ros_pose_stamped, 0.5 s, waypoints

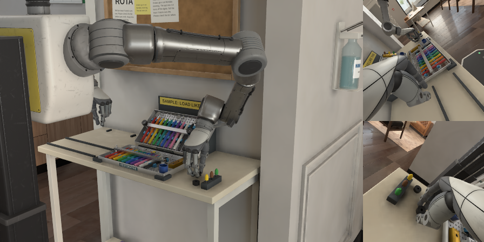R 444 -261 22, 0 0 -100, -100 0 0, 18, tips 16 32 134, 26 66 136, 7 66 135, -11 43 68. L 469 248 117, 0 0 -100, -2 100 0, 4, tips 16 -35 134, 17 -61 136, 7 -49 68, -11 -47 61. Camera -645 -1021 545, 77 59 -25, 60 -80 -1
right_pose: {position: {x: 0.4441, y: -0.2612, z: 0.0218}, orientation: {x: 0.708, y: -0.706, z: 0.000, w: 0.002}}
right_gripper: {position: 0.0177}
right_thumb: {thumb_x: 0.0155, thumb_y: 0.0322, thumb_z: 0.1342}
right_index: {index_x: 0.0258, index_y: 0.0656, index_z: 0.1361}
right_middle: {middle_x: 0.0067, middle_y: 0.0665, middle_z: 0.1351}
right_ring: {ring_x: -0.0107, ring_y: 0.0435, ring_z: 0.0679}
left_pose: {position: {x: 0.4691, y: 0.2479, z: 0.1173}, orientation: {x: 0.010, y: -1.000, z: 0.000, w: 0.001}}
left_gripper: {position: 0.0036}
left_thumb: {thumb_x: 0.0160, thumb_y: -0.0353, thumb_z: 0.1342}
left_index: {index_x: 0.0173, index_y: -0.0613, index_z: 0.1362}
left_middle: {middle_x: 0.0069, middle_y: -0.0490, middle_z: 0.0675}
left_ring: {ring_x: -0.0107, ring_y: -0.0471, ring_z: 0.0605}

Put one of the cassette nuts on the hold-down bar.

right_pose: {position: {x: 0.4446, y: -0.2529, z: 0.0737}, orientation: {x: 0.821, y: -0.571, z: 0.000, w: -0.002}}
right_gripper: {position: 0.0032}
right_thumb: {thumb_x: 0.0166, thumb_y: 0.0424, thumb_z: 0.1321}
right_index: {index_x: 0.0249, index_y: 0.0583, index_z: 0.1339}
right_middle: {middle_x: 0.0067, middle_y: 0.0621, middle_z: 0.1341}
right_ring: {ring_x: -0.0107, ring_y: 0.0445, ring_z: 0.0620}
left_pose: {position: {x: 0.4693, y: 0.2479, z: 0.1173}, orientation: {x: 0.010, y: -1.000, z: 0.000, w: 0.001}}
left_gripper: {position: 0.0048}
left_thumb: {thumb_x: 0.0159, thumb_y: -0.0350, thumb_z: 0.1338}
left_index: {index_x: 0.0174, index_y: -0.0602, index_z: 0.1357}
left_ring: {ring_x: -0.0106, ring_y: -0.0472, ring_z: 0.0605}
